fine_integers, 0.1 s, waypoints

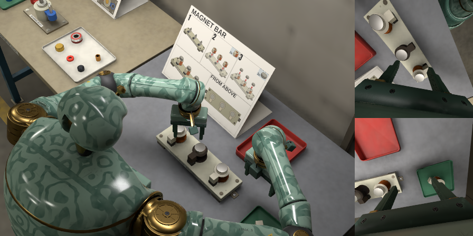R 433 -301 149, 0 -1 -100, -19 -98 1, 88. L 441 -22 145, -1 1 -100, -54 84 1, 72. Base. Camera -321 -590 1448, 48 39 -79, 62 -78 0
43258,-30094,14890,31144,-2964,6,8800,44079,-2164,14498,8757,-30077,-156,7200,0,0,0

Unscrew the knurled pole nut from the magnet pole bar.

43316,-30108,14940,31149,-2968,-1,8800,44697,-4022,14249,1496,-31344,-62,7200,-32,1,6
